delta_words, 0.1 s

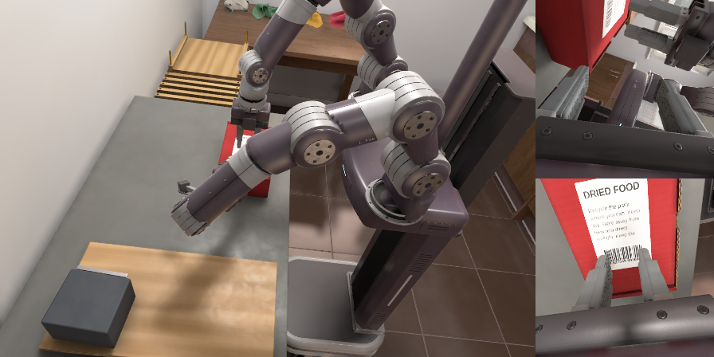R 18 638 765, 0 100 0, 100 0 -5, 34. L 17 609 629, 44 25 86, 4 -97 26, 82. Base. Camera 1636, 8 71 70, 99 -11 0

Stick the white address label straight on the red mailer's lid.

R right 13 up 17 away 34 tipaway 0 open 10 L up 8 near 12 tipaway 0 open 12 B500500500
